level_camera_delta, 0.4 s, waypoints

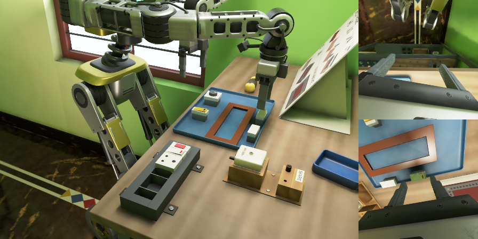R 242 393 775, -1 100 0, 44 0 90, 58. L 58 413 1042, 0 100 0, 61 0 79, 110. Camera 470, 1 51 86, 100 -2 0

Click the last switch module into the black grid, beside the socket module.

R501537500500499500500 L500500500
